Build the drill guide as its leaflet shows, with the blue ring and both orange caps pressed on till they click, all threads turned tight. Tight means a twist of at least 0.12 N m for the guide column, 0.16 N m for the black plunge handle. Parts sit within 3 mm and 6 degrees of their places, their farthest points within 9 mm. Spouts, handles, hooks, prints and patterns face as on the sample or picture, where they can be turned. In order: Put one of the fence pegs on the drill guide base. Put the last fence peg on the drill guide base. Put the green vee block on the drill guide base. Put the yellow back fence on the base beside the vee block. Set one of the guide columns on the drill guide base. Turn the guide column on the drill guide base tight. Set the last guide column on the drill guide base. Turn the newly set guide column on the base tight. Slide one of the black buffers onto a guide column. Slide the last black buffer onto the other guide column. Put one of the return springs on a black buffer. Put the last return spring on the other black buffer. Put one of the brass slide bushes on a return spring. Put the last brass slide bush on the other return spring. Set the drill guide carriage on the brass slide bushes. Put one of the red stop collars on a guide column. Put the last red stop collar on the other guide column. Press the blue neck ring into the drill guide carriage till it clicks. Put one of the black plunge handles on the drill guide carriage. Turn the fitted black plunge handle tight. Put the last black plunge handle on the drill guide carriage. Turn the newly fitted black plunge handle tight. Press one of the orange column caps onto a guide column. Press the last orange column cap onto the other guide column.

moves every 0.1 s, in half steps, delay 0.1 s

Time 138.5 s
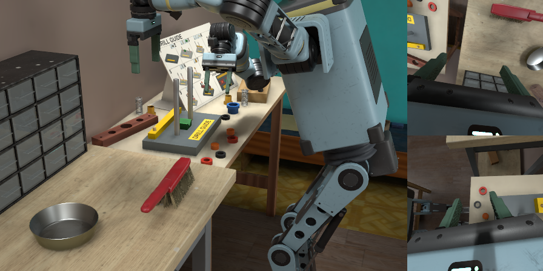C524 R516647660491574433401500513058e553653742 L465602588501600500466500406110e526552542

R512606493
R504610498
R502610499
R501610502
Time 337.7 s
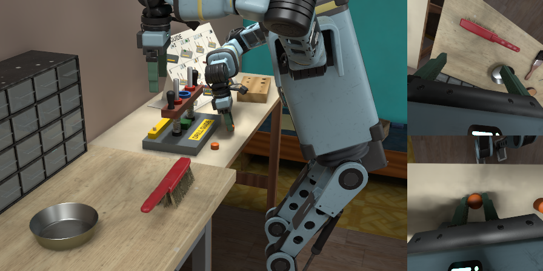C524 R530693704525597496487500401028e539629779 L477601551500600500491500400110e547552523

R498394500500526498500e492450517
R494392501500526500500e494450515
R492394501500526500500e494450511
R488392502500526498500
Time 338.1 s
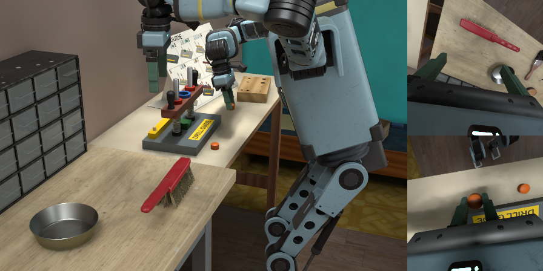C524 R529668705524597491467500406028e538616783 L477601551500600500491500400110e547552523

R482396505500526498500
R473398508500526498500
R461402512500526498500
R450410515500526498500
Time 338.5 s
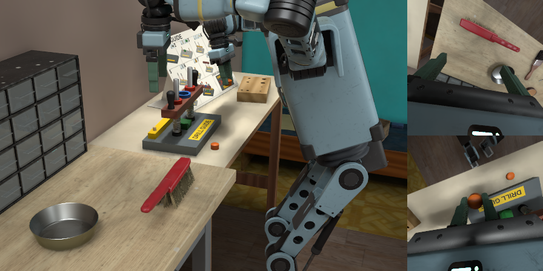C524 R525648706522597487451500413028e537608784 L477602551500600500491500400110e547552523

R431430522500526500500
R413452529500524500500
R404476534500526500500
R402494535500526500500e489492492
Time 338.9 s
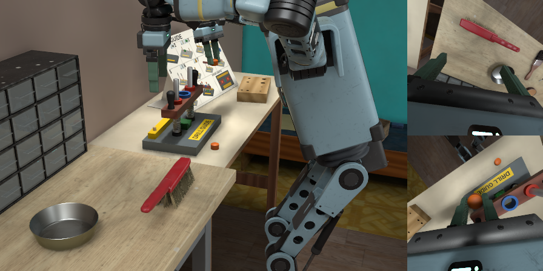C524 R511633710520596483436500424028e535601784 L477601551500600500491500400110e547552523

R415514529500522502500
R436524521500518502500
R465522511
R486510504
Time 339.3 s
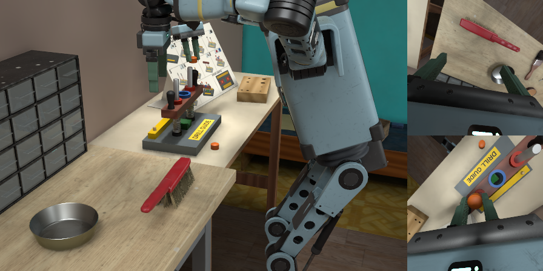C524 R493634717517596480424500435028e533601782 L477602551500600500491500400110e547552523

hold
hold
R500508500
R500516500498500500500
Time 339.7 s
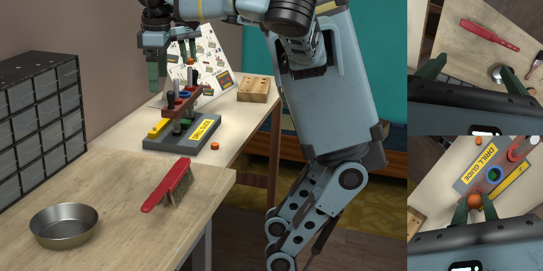C524 R491636717517596480423500436028e533602782 L477601551500600500491500400110e547552523

R500516498
R500514500
R500514500
R500516500
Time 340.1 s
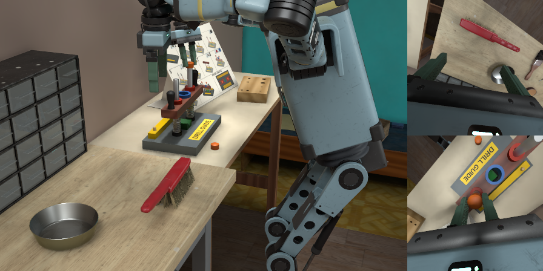C524 R491639717517596479423499436028e534604782 L477601551500600500491500400110e547552523

R500510500
R500504500
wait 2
R500506500
R500514500
